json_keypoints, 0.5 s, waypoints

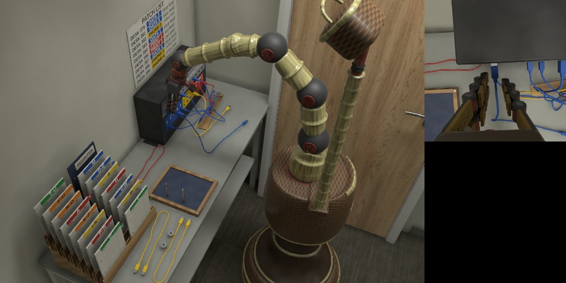R 671 -139 1032, 19 -5 -98, -22 -98 1, 24. Camera 165 1292 2308, 16 -69 -71, -98 -22 0
{"arm": {"points": [647.9, -133.2, 1149.1, 676.0, -118.0, 1031.4, 666.3, -160.5, 1031.7]}}

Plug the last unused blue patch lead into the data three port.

{"arm": {"points": [653.9, -133.0, 1129.0, 682.3, -118.5, 1011.3, 672.7, -161.1, 1011.8]}}
